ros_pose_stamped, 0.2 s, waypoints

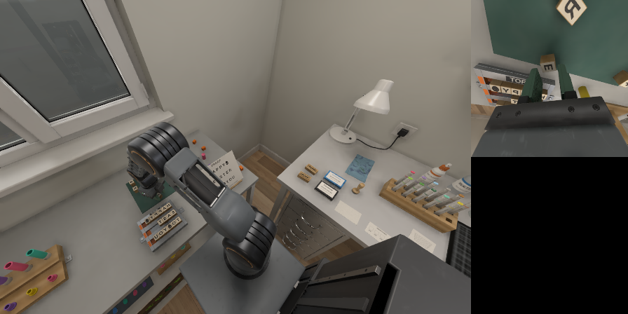R 522 123 49, -1 0 -100, 48 -88 0, 30. Base. Camera -3 113 742, 48 -45 -75, -69 -73 0
pose: {position: {x: 0.5217, y: 0.1228, z: 0.0486}, orientation: {x: -0.969, y: -0.247, z: 0.003, w: 0.001}}
gripper: {position: 0.0302}
base: {forward: 0.0000, left: 0.0000, turn_left: 0.000}

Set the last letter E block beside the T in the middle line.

pose: {position: {x: 0.5209, y: 0.1222, z: 0.0405}, orientation: {x: -0.968, y: -0.251, z: -0.003, w: 0.000}}
base: {forward: 0.0001, left: 0.0000, turn_left: 0.000}
